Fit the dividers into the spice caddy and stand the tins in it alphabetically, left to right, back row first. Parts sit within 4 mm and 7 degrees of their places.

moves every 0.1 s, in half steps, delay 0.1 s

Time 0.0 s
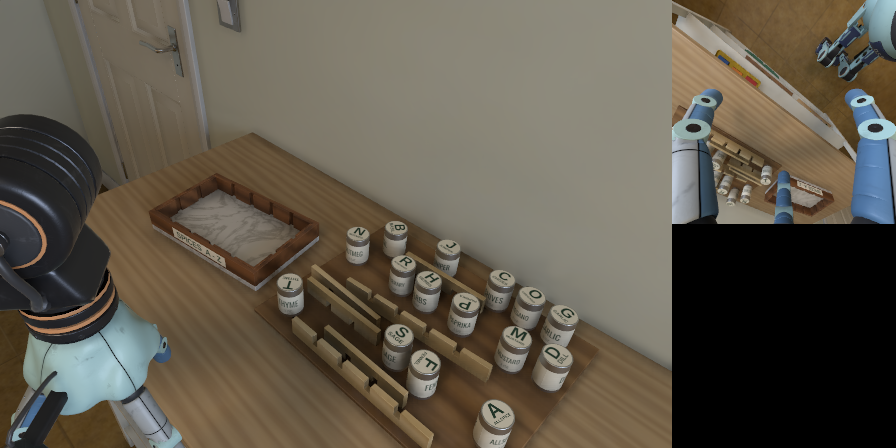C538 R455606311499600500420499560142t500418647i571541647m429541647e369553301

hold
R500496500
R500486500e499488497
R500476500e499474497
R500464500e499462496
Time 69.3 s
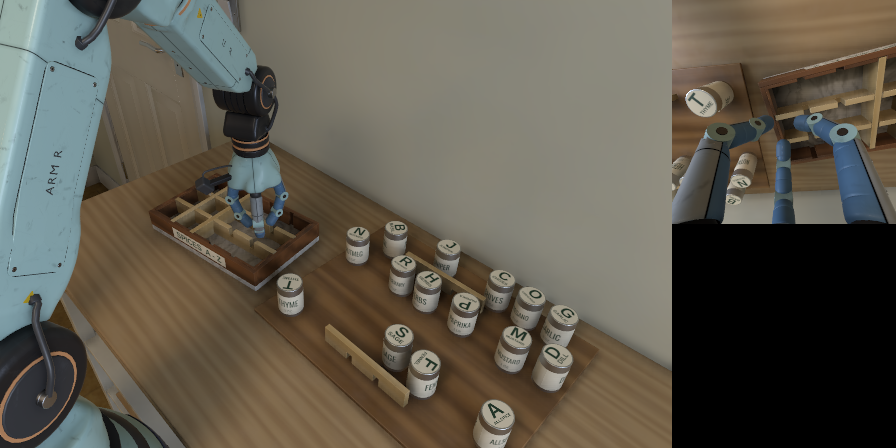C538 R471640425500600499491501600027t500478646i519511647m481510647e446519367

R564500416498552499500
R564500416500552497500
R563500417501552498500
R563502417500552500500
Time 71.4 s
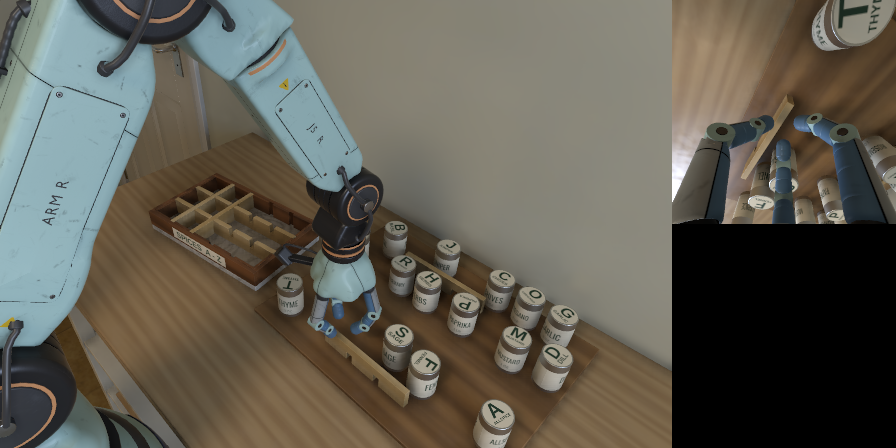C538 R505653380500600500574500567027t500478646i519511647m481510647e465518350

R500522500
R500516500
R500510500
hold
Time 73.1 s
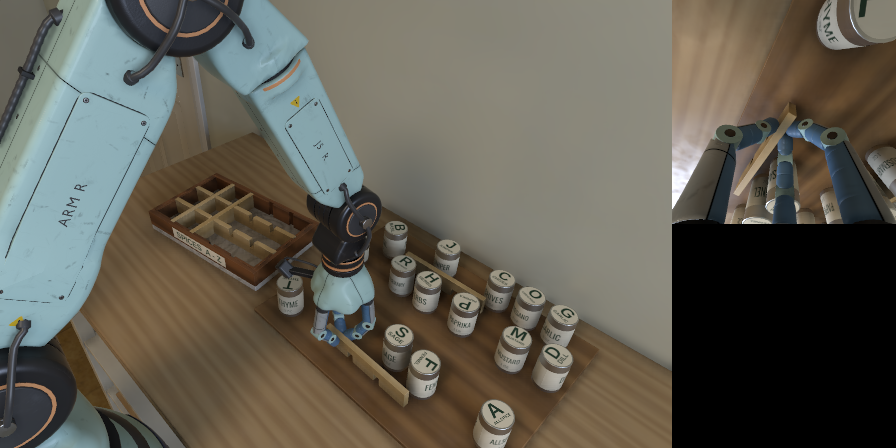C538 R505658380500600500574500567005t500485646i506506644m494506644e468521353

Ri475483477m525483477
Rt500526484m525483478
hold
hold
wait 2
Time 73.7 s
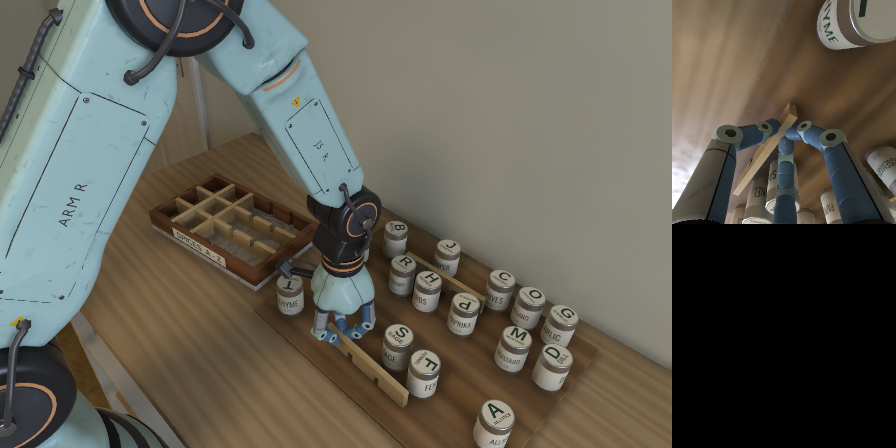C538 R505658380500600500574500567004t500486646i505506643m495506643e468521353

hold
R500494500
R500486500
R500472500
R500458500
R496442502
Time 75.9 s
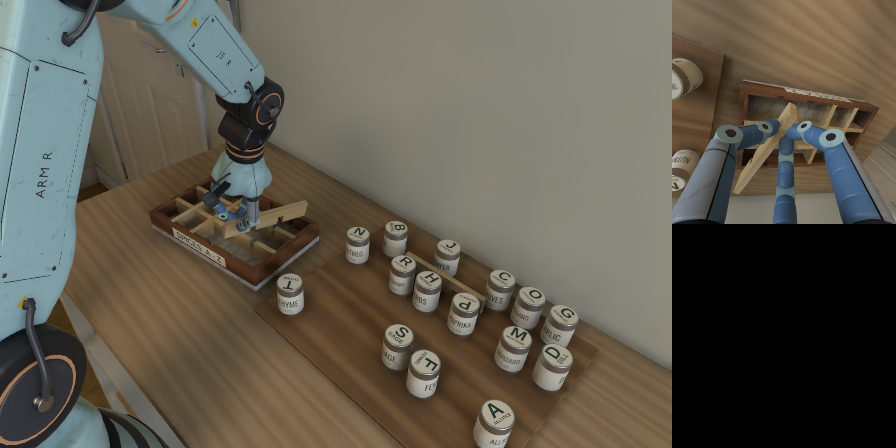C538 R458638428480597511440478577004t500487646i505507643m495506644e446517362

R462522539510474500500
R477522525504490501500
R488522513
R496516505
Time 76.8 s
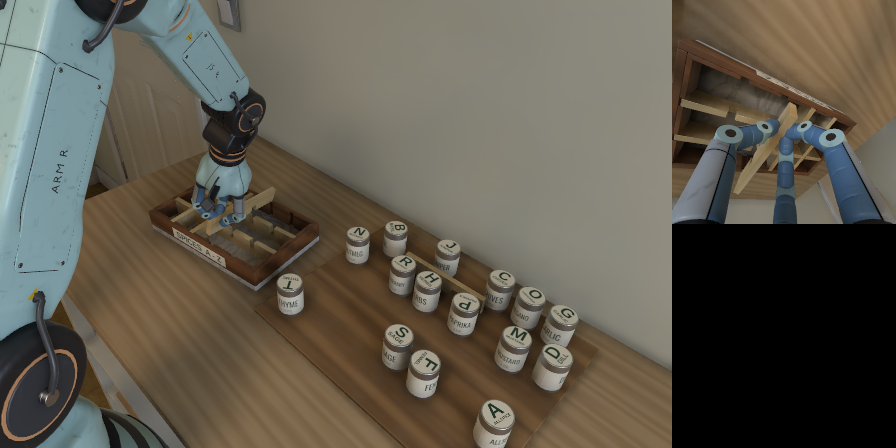C538 R449644438476596514426472561004t500487646i505507643m495506644e445521371

R496512502502494491500
R496514502
R500510500498500499500
R503508500
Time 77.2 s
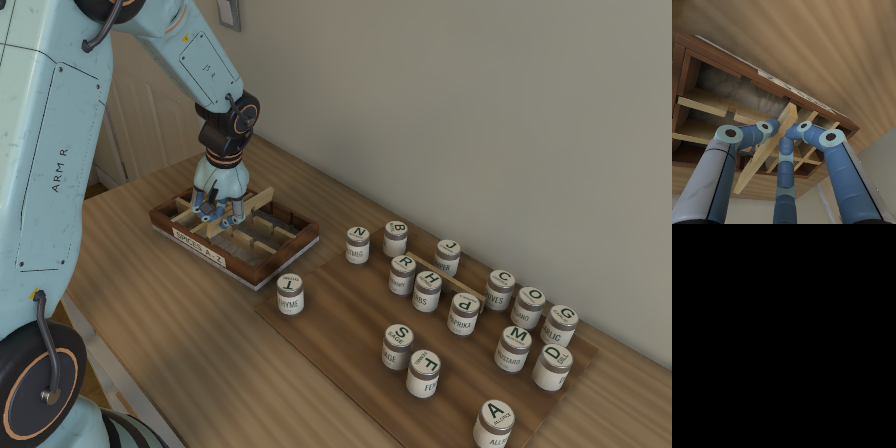C538 R448646438479597514423475559004t500487646i505507643m495506644e444522372

R500508500
R500506500499502502500
R500504500499504502500
R500502500500504500500
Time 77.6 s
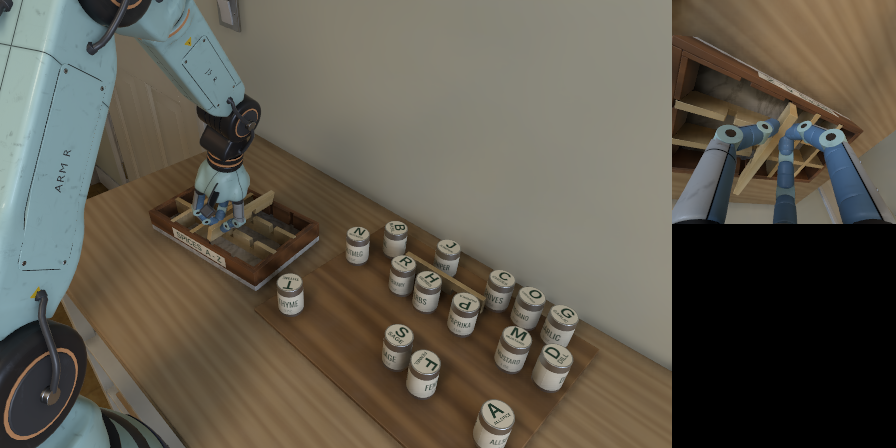C538 R448648438479597513424475560004t500487646i505507643m495506644e445523373

R499502502501504498500
R500504503
R500506503501500498500
R500506503505500496500
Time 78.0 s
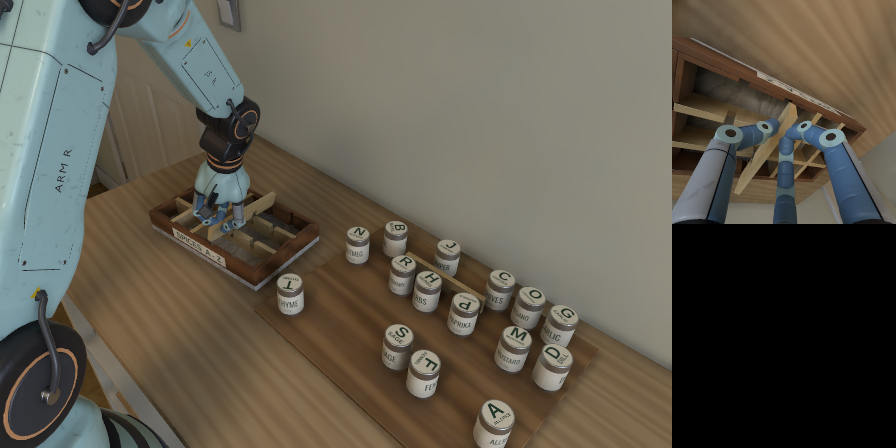C538 R448649438480597514425475562004t500487646i505507643m495506643e445523373

R500506500506500495500
R500508500505498496500
R503510500502496497500
R504510498501496498500
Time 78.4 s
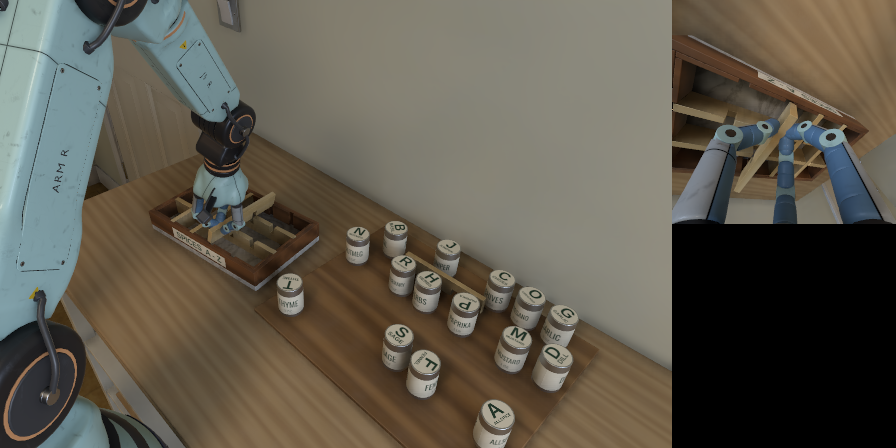C538 R448649438482597517424475560004t500487646i505507643m495506643e444522373

R505510496501496498500
R506510495500494500500
R505510496498494499500
R497510500491498488500
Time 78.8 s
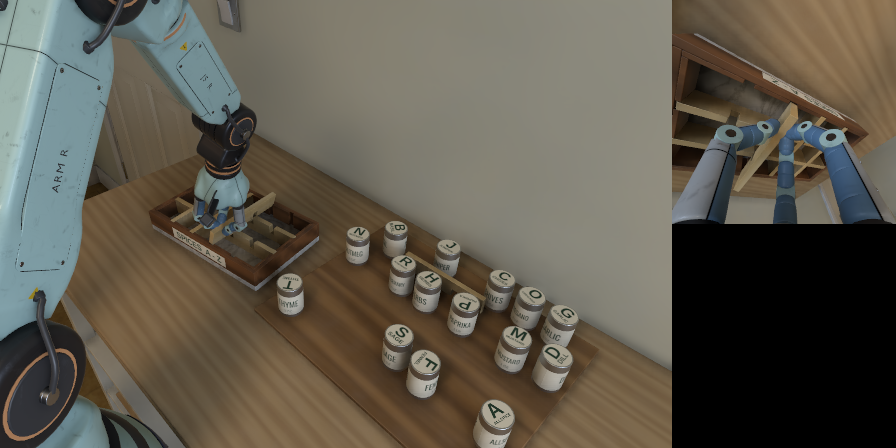C538 R449650437482597518422475557004t500487646i505507643m495507644e445522372

R492508504484500478500
R488510506479502475500
R488510509481504476500
R491510508487502481500
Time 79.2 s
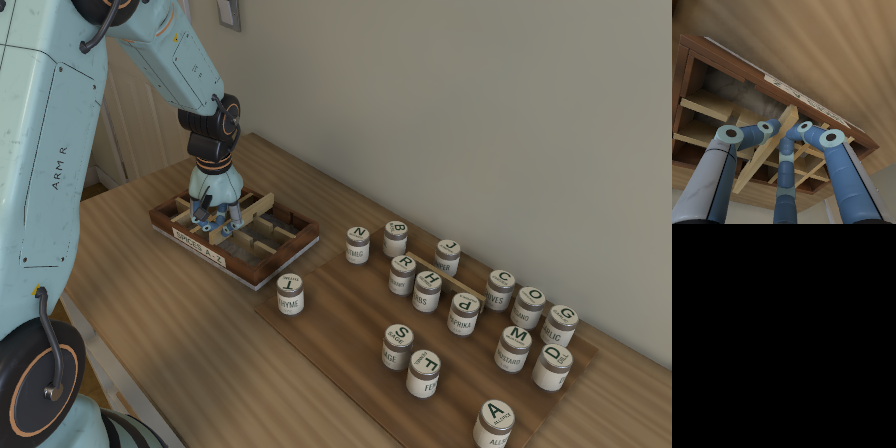C538 R448651438494600508420491559004t500487645i504507643m495507644e441524376

R496508505492500487500
hold
R499502502
hold
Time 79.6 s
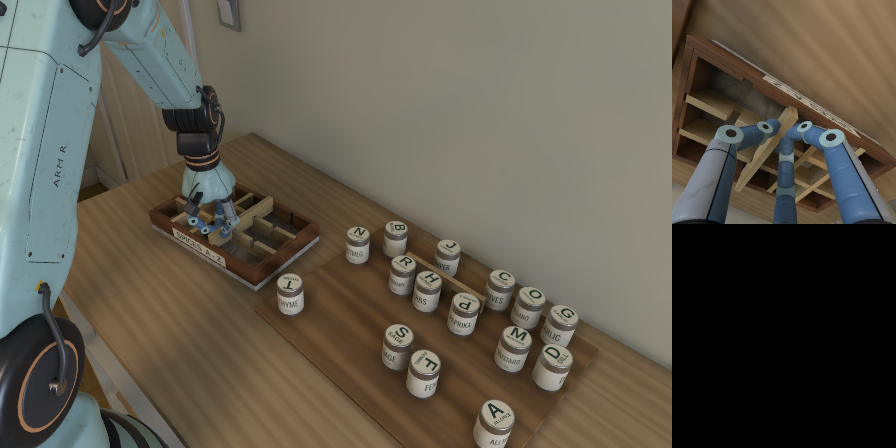C538 R447653439504600500420503560004t500487646i505507643m495507644e438526379

hold
R500504500
R500506500
R497508500
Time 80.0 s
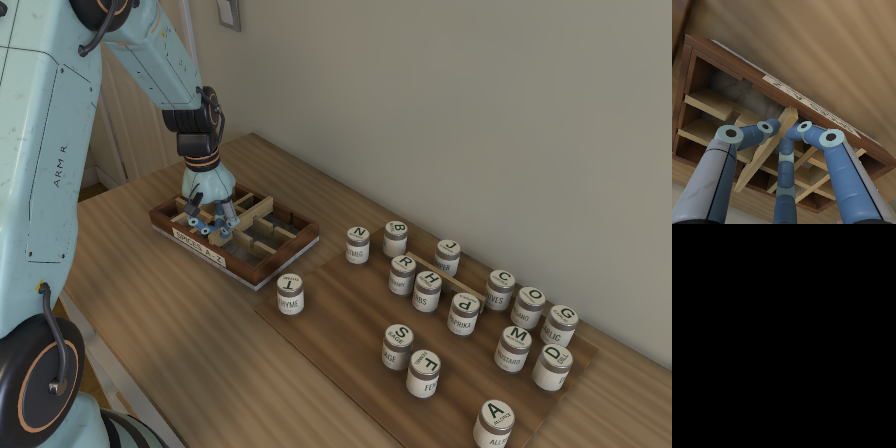C538 R447653439504600500420503560004t500487646i505507643m495507644e438526380

R497508500
R497510500
R499512502
R499510502
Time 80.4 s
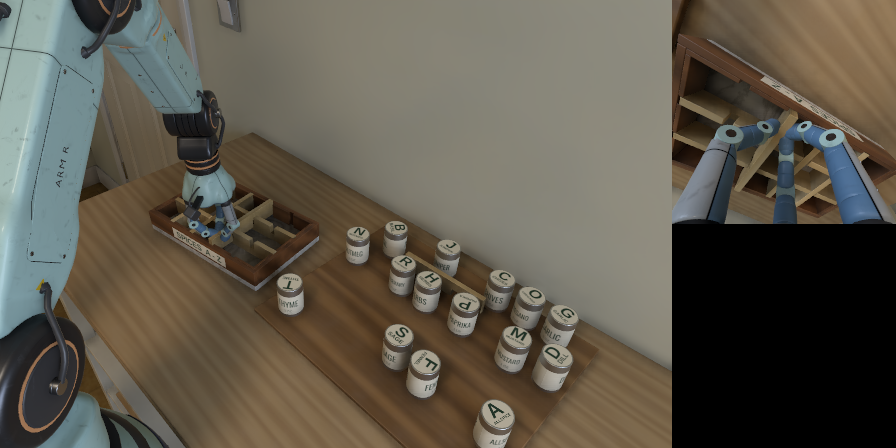C538 R447655438504600500420503560004t500487646i505507643m495506644e438527381

R499506502
R499504502
R499506502
hold
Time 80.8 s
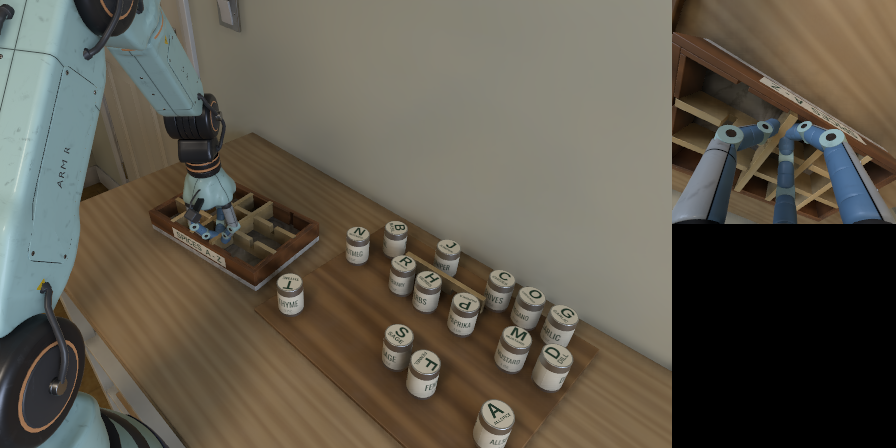C538 R447656439504600500420503560004t500487646i505507643m495507644e438528381

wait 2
Rt500513493i487490490m514490490
Rt500499500i499500500m501500500
Rt500498500i502501500m498501500
Rt500497500i503502500m497502500
Rt500495499i507503500m493503500
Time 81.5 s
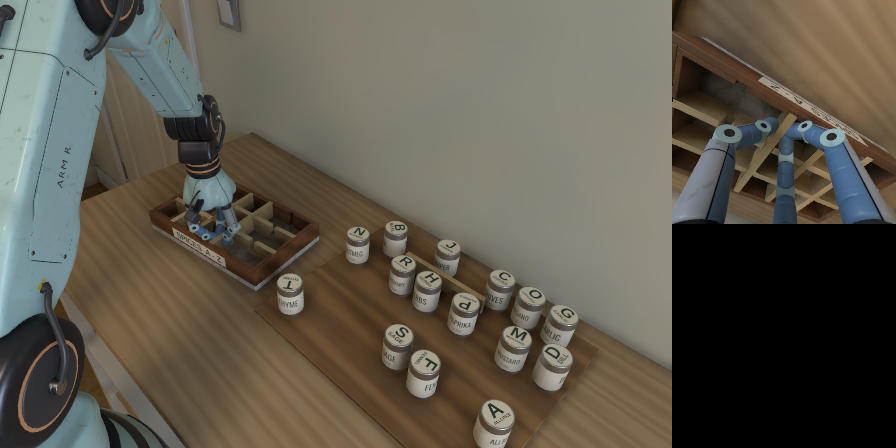C538 R447657439504600500420503560008t500484646i506508644m493507645e438528382

Rt500494500i510503502m492503501
Ri513503503m492502502
Rt500499501i515503504m491502503
Ri516504504m490502503
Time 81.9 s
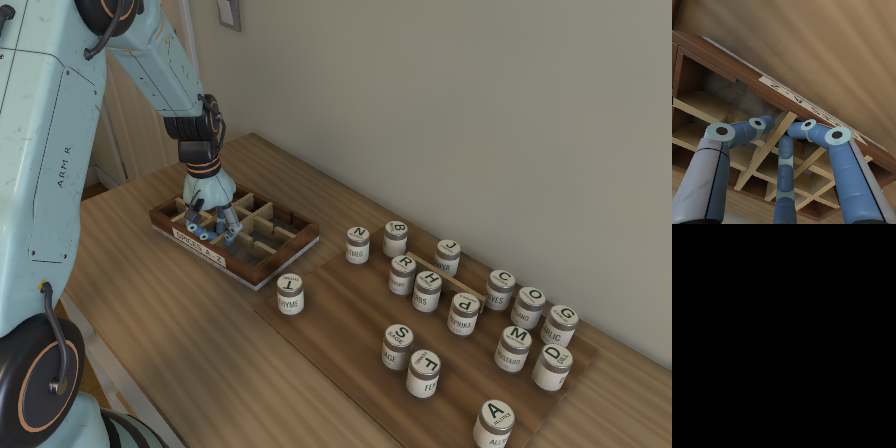C538 R447657439504600501420503560016t500478646i509509643m489509644e438528382

Ri517504505m489502503
R500498497i518504506m488503504
R500490497i519504506m487503504
R500476497i518504505m488502504
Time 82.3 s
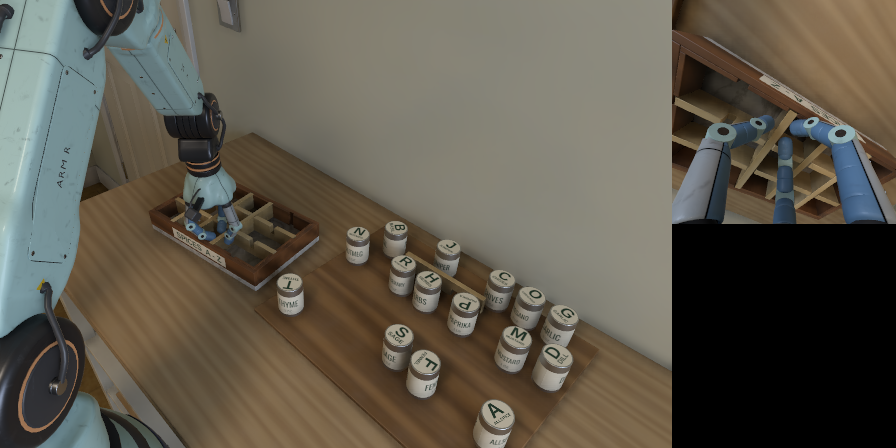C538 R447656439504600501420503560021t500479647i514510644m485510645e438528381

R498460499i517504504m489502503
R502448497500510500500i511503503m495501502
R511448495499526502500i495499499m504499499
R525458493500544503500i489497498m507499498
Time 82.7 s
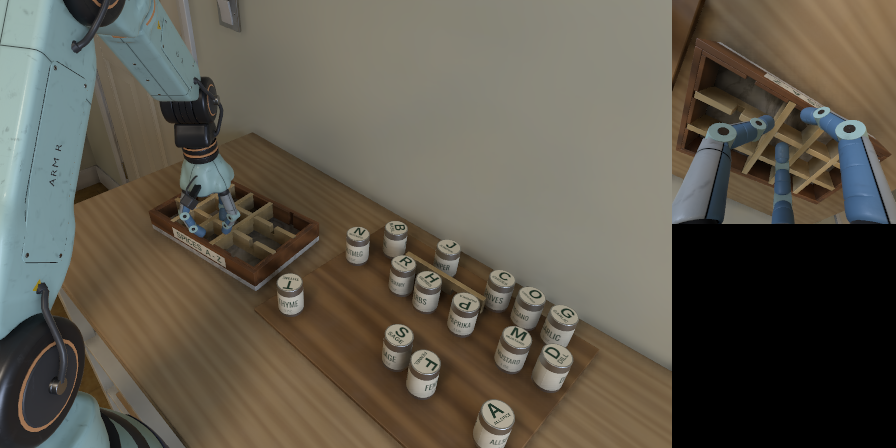C538 R448646438504600500423503564040t500479647i531514649m474512649e437523375

R540470490502558501500i489497497
R549482484499566502500i493498498
R555490483500568503500
R555496483502568501500
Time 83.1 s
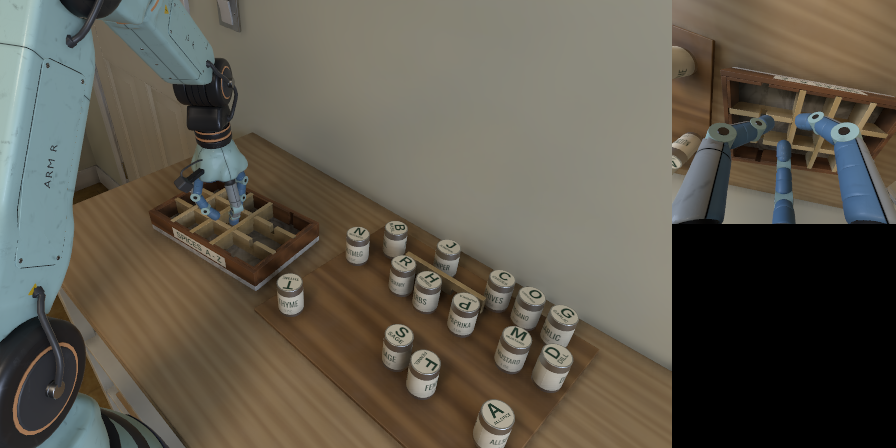C538 R455641436503600499453502588028t500479647i520511647m480511647e440521372

R555498483500568500500
R555500483499568502500
R557500483499570502500
R557500483500570500500
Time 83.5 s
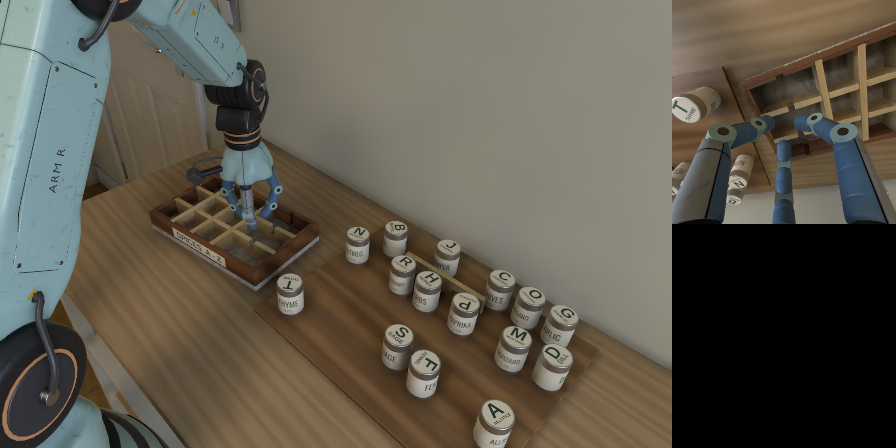C538 R467640432501600499503501600027t500479647i519511647m481511647e445521370

R556500484498568499500
R555500483497568500500
R557500483500570500500
R557500483498570499500
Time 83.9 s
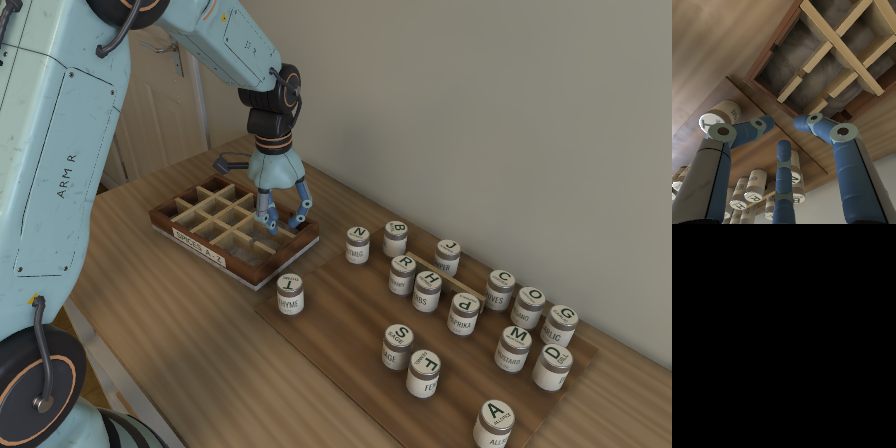C538 R479640428499600497553503585027t500479647i519511647m481511647e451522369

R555500483497566500500
R555500483498568499500
R555500483498570499500
R555500483497568498500
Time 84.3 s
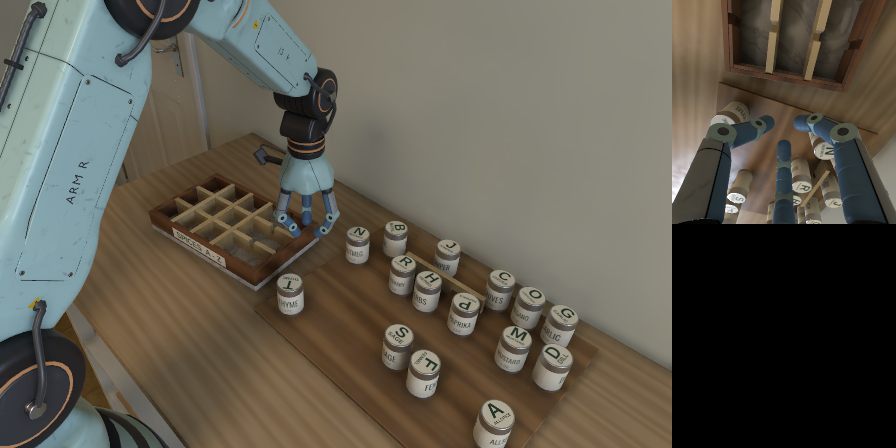C538 R492640425498600496589503546027t500479647i519511647m481511647e457524368

R555500483496566499500
R556500484496568499500
R556500484497568498500
R556502481497570498500
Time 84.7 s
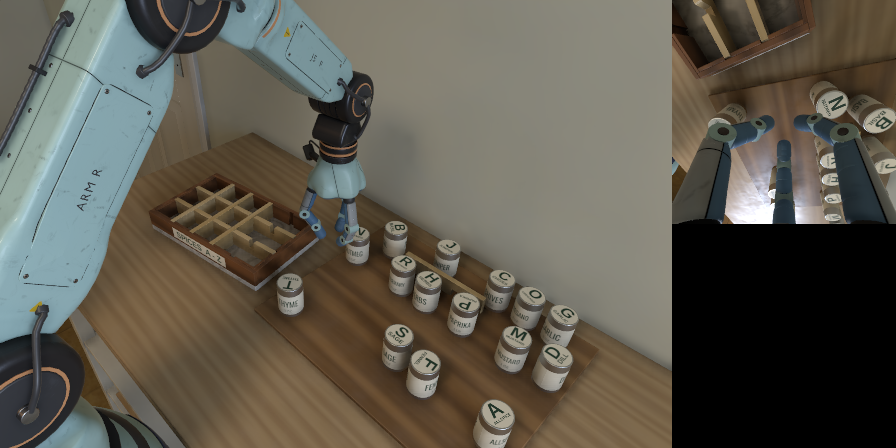C538 R504640421496600495600504496027t500479647i519511647m481511647e463526368

R555500483497568498500
R555500483495566496500
R556500481495568496500
R555500483495568496500
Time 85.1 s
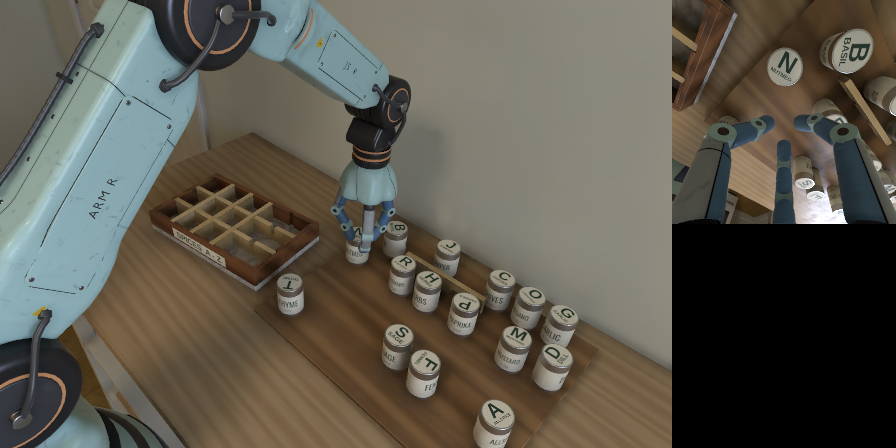C538 R517640416495600494581500441027t500479647i519511647m481511647e471531367

R555500483495568496500
R555500483495570496500
R555500483495568496500
R556500484494568498500
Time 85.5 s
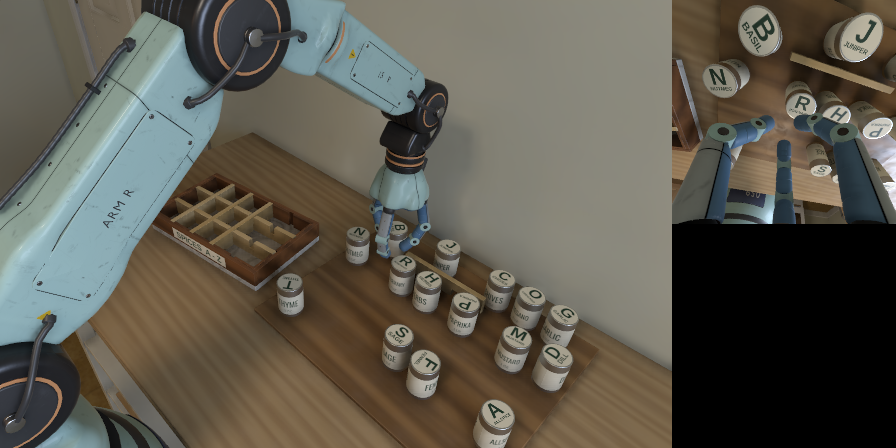C538 R529640412493600493540496408027t500479647i519511647m481511647e477536366

R556502481492570497500
R555502483494568495500
R555502483494568495500
R555504483494570495500
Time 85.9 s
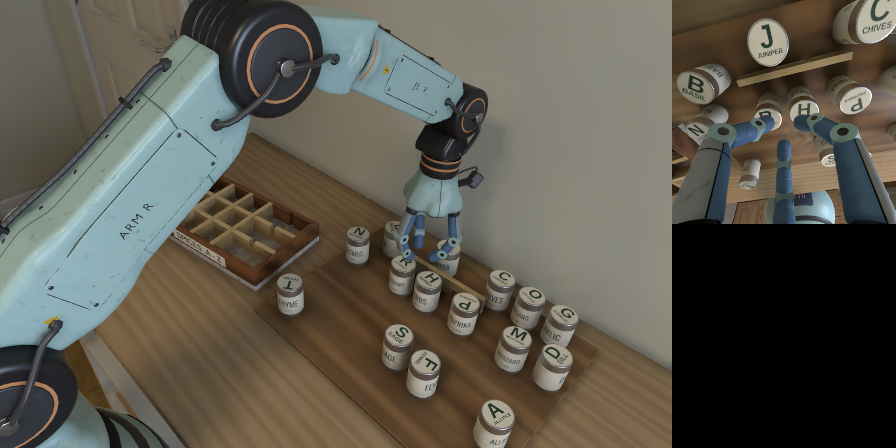C538 R540640409492599492496491400027t500479647i519511647m481511647e483541366

R555506483494568495500
R552508483494564495500
R548510485494560495500
R543514489495546496500
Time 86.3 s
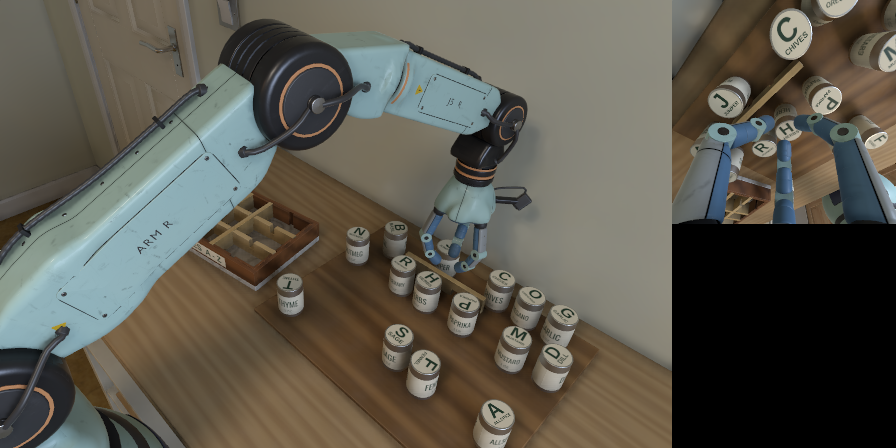C538 R552641405490599491447487416027t500479647i519511647m481511647e490549365

R538518488497528498500
R529522491498512499500
R516522495498504499500
R507516498
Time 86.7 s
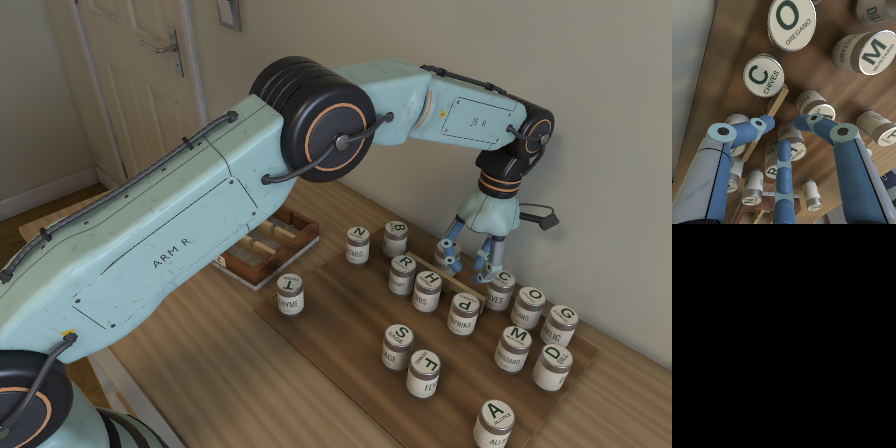C538 R560645403490599491429486431027t500479647i519511647m481511647e496557365

R503506500
hold
hold
R497518500
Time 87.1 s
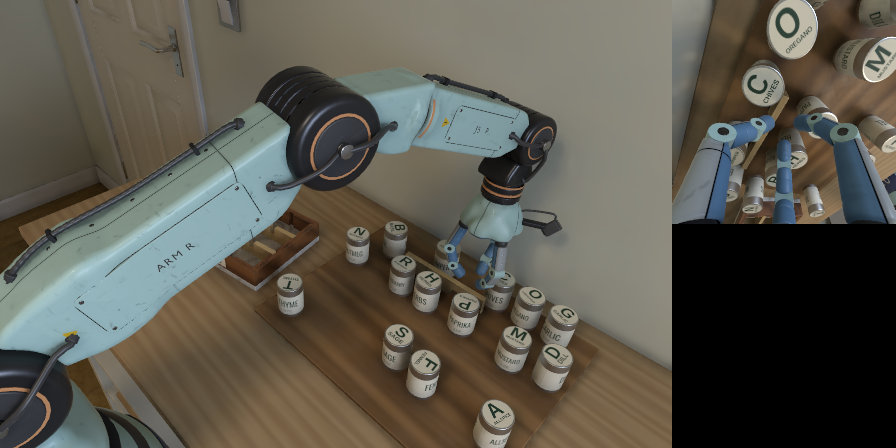C538 R561647402490599490428486432027t500479647i519511647m481511647e497559365

R496534502
R498538503
R499536502
R500530500
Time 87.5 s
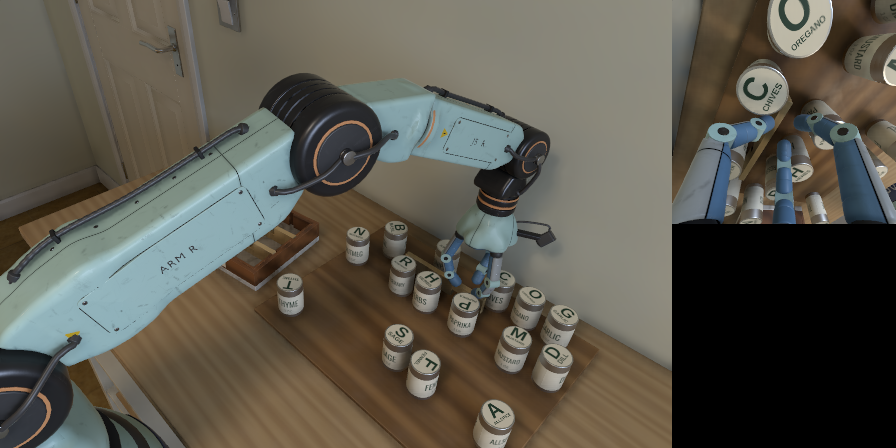C538 R560654403490599490428486432027t500479647i519511647m481511647e497561366

R500524500
R500516500
R500508500
hold
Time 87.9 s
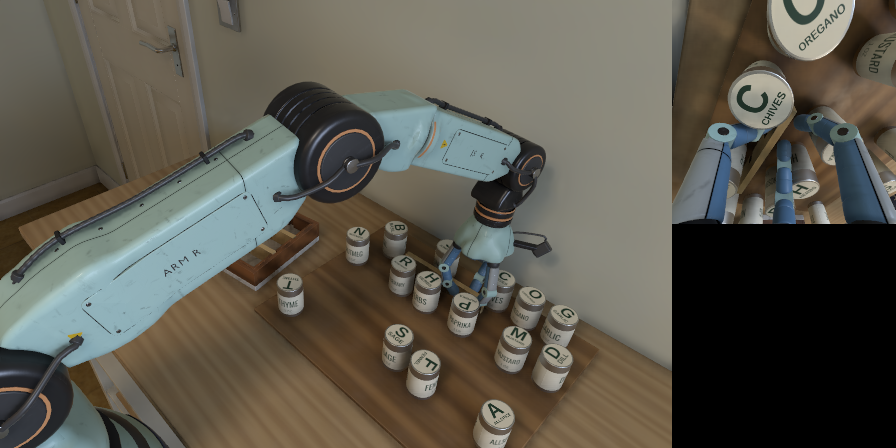C538 R560658403490599490428486432027t500479647i519511647m481511647e498564366

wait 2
Rt500506500i496498500m505497500
hold
Rt500506500i496498500
Rt500506500i496498500m505497500
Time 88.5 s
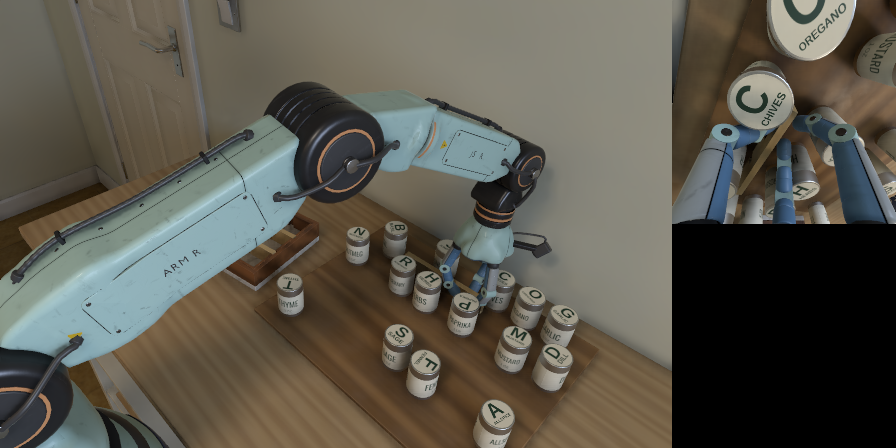C538 R560658403490599490428486432021t500483647i517509647m484510647e498564366

Rt500501500i496497500m505497500
Ri495497500m501499500
Ri495496499
Ri495496499
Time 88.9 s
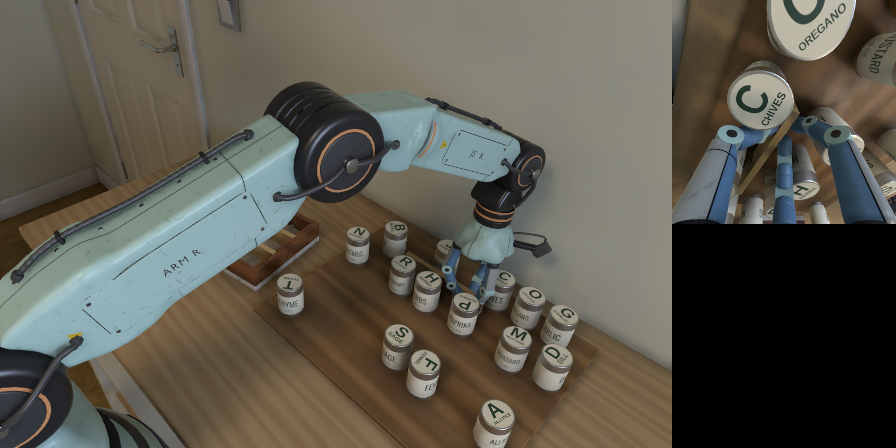C538 R560658403490599490428486432014t500484648i513508647m487508647e498564366

Rt500501499i495496499m499500499
Rt500503499i499499499m502499499
Rt500513494i487492492m514491492
Rt500523487i477485481m526485482
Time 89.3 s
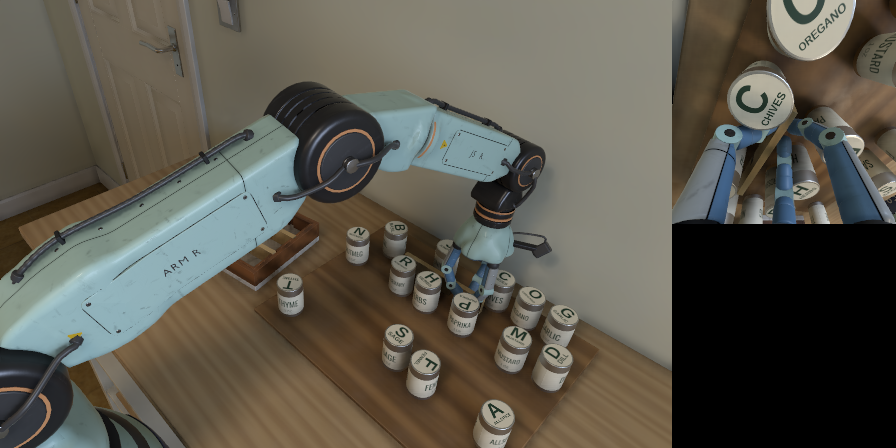C538 R560658403490599490428486432013t500483647i510506647m487508647e498564366

Rt500529482i470481473m530481475
Rt500528482i475481477m524483479
Ri474482476m525483478
hold
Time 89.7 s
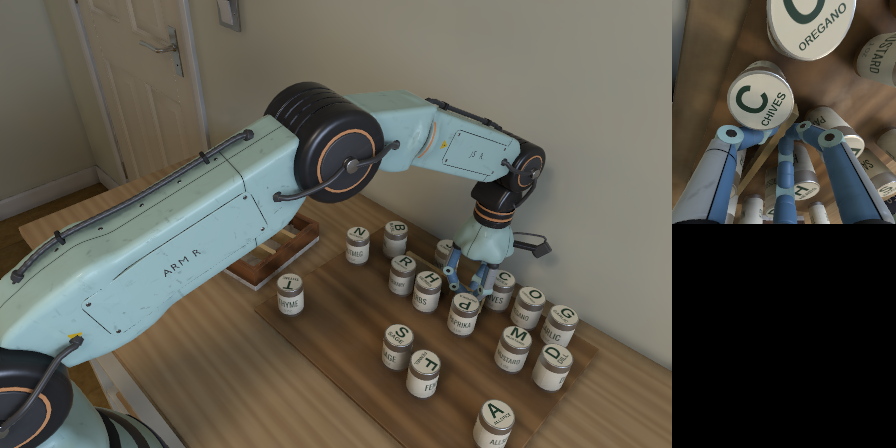C538 R560658403490599490428486432004t500486646i504506644m494506644e498564366

hold
Rt500526483
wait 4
R500496500
R500486500
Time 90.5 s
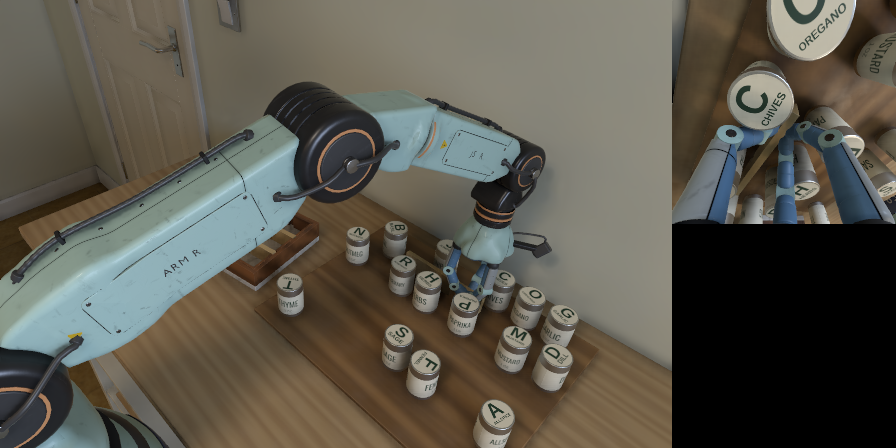C538 R560658403490599490428486432004t500486646i504506644m494506644e498564366

R500470500
R500456500
R496444502
R488430506
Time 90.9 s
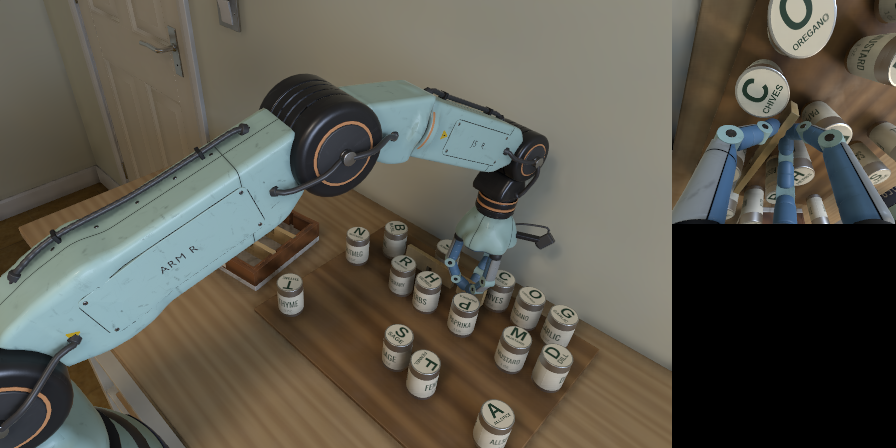C538 R560651403490599490428486432004t500486646i504506644m494506644e496559365

R467434518500488500500
R438446534502466497500
R416466547504452495500
R408484551501446496500
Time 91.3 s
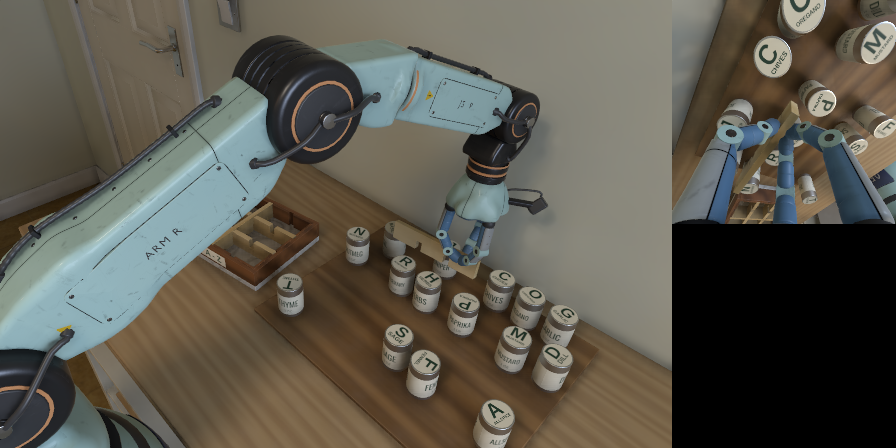C538 R551638408494599490440488421004t500486646i504506644m494506644e486545367

R405496552498442496500
R404500553498442496500
R407500553498444496500
R407498553498444496500
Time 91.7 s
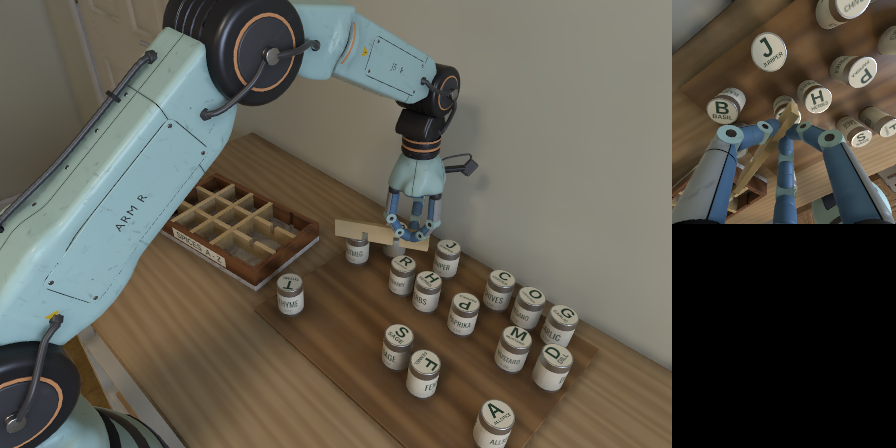C538 R533637418501599488473489404004t500487646i504506644m494506644e476538370

R405500552495442496500
R405500552494442495500
R404500553492444497500
R407500553492444497500
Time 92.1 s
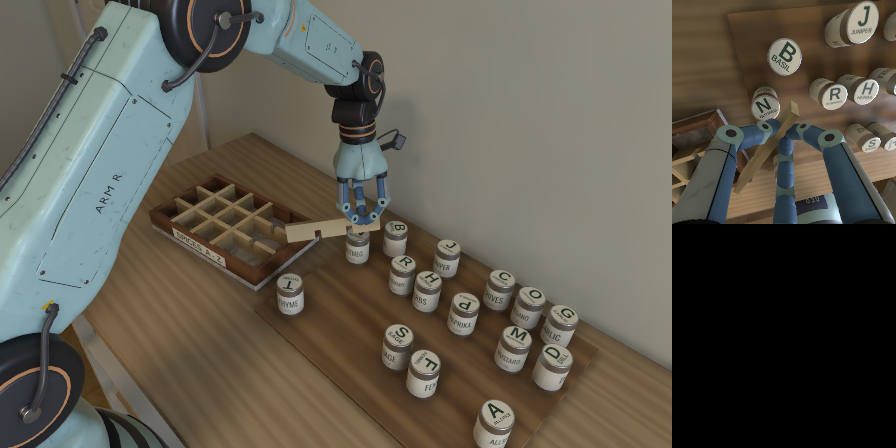C538 R510637431511599487521485403004t500487646i504506644m494506644e461532376

R408502551492444497500
R405502552490444497500
R410506548488448496500
R421514544490454497500
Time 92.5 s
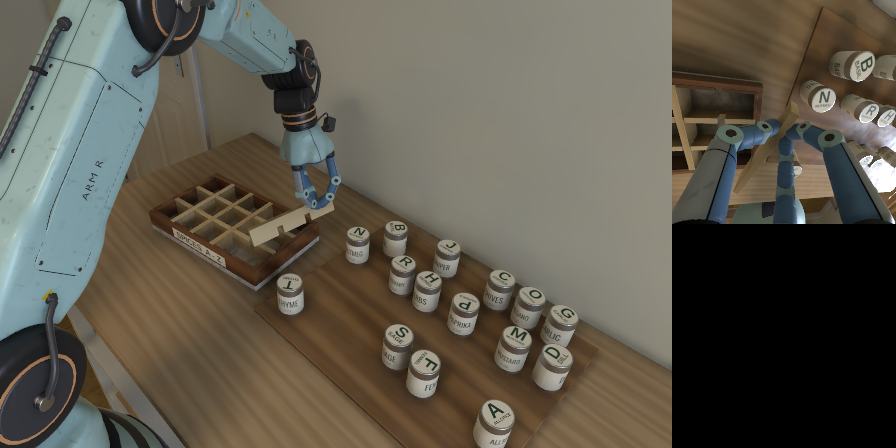C538 R492637442519597487555478419004t500487646i504506644m494506644e452532380

R433520538491464498500
R449524529494480501500
R470524518497492500500
R484522508
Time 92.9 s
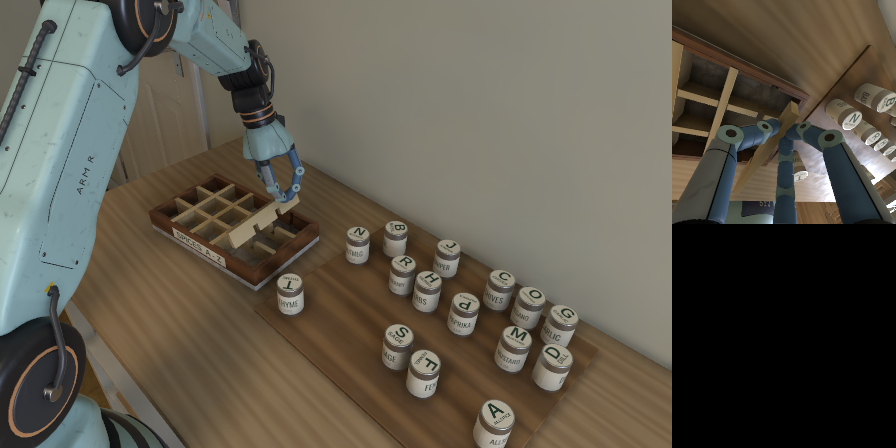C538 R478641450524596486574472438004t500487646i504506644m494506644e445535387

R495516504502500501500
hold
hold
hold
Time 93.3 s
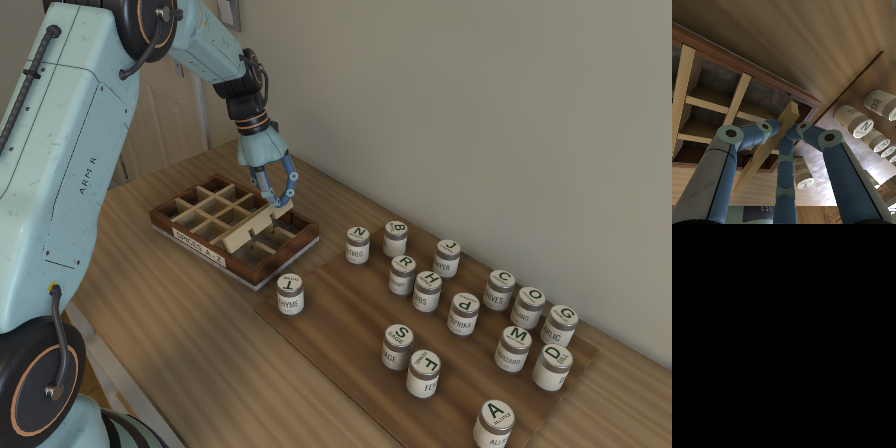C538 R476645451524596486575473439004t500487646i504506644m494506644e444537388

R503506502499496504500
R506510505500494507500
R508512503
R503510500502498501500
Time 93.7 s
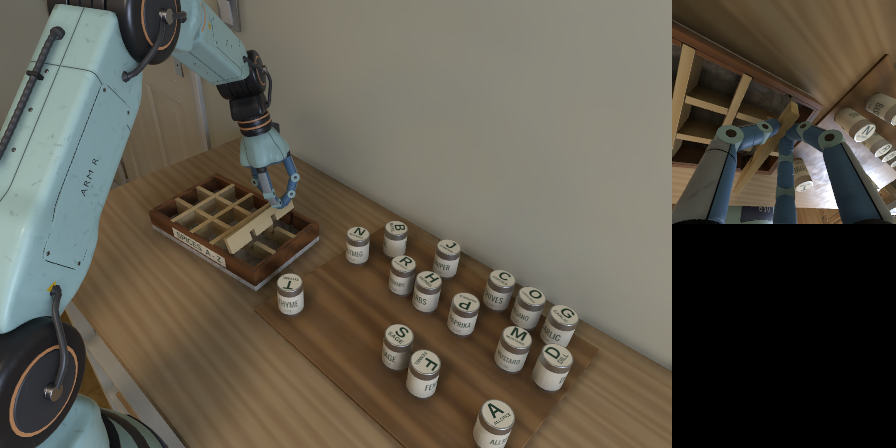C538 R476646452521597486577475441004t500487646i504506644m494506644e445538389

R498508499
R498506499
R500506500501502498500
R500504500500504500500
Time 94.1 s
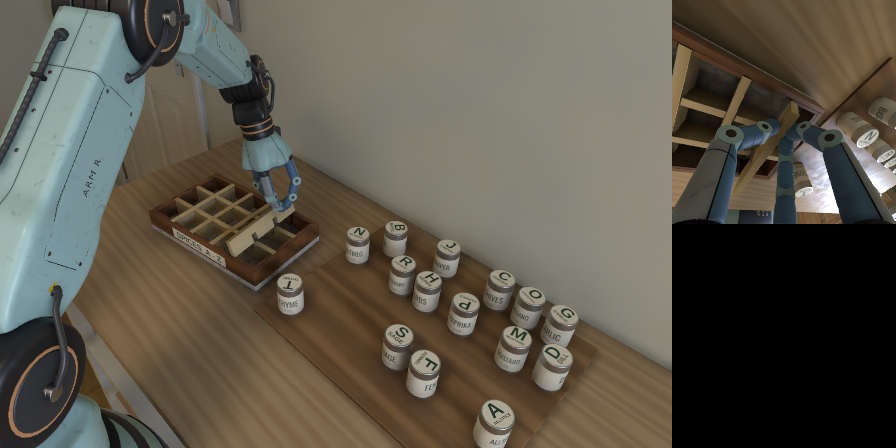C538 R476648451521597487577476442004t500487646i504506644m494506644e446538389

R499502502500504500500
R500502500500504500500
R500504497499502502500
R498506496496500502500
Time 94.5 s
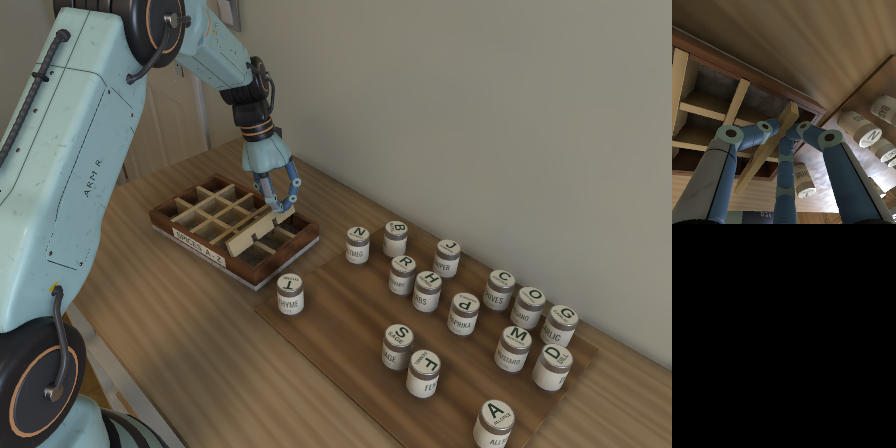C538 R476648452521597487576475439004t500487646i504506644m494506644e446539389

R500508497496500502500
R500508500495498504500
R500508500495498504500
R499508502495498504500
